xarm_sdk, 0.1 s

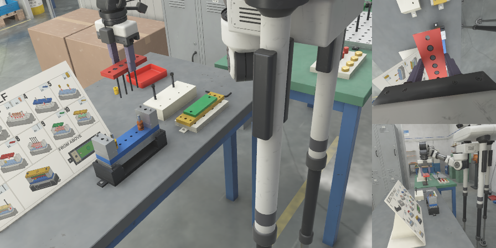R 578 96 281, 0 0 -100, -100 -1 0, 50. Base. Camera -157 702 698, 55 -62 -56, -79 -61 -10
arm.set_servo_cartesian([578.3, 95.8, 281.0, -179.9, 0.2, -89.6])
arm.set_gripper_position(386)
base.move(0.0, 0.0, 0.0)

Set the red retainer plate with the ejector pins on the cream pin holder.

arm.set_servo_cartesian([599.8, 43.9, 280.8, -179.8, 0.0, -89.6])
arm.set_gripper_position(308)
base.move(-0.2, 0.0, 0.0)
